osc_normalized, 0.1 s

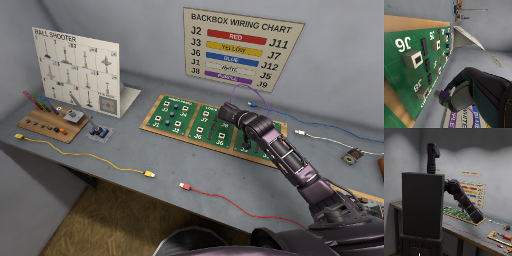R 541 -239 900, 70 -35 -62, 50 86 8, 5, tips 13 27 104, 13 50 105, 6 38 53, -8 36 47, -18 35 42. Base. Camera 122 -17 1420, 58 -11 -81, -19 -98 0

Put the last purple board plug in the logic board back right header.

[0.002, -0.001, -0.006, -0.017, 0.000, 0.005, 1.00, 0.000, 0.000, 0.000, 0.000, 0.000, 0.000, 0.000, 0.000, 0.000, 0.000, 0.000, 0.000, 0.000, 0.000, 0.000, 0.000, 0.000, 0.000]
